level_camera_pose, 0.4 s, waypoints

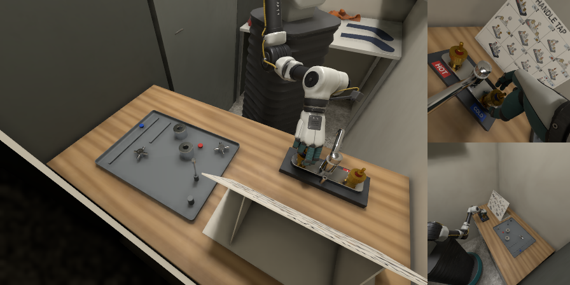R 276 510 376, 0 100 0, -22 0 -97, 51, tips 14 14 124, 24 80 125, 6 80 126, -10 41 65, -22 39 57. Base. Camera 589, -3 76 65, 100 4 0
R569627344500600500478500403051t500500500i500500500m500500500r500500500l500500500 B500500500

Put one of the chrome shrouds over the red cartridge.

R554622346500600500466500406051t500499500r500500501l500500501
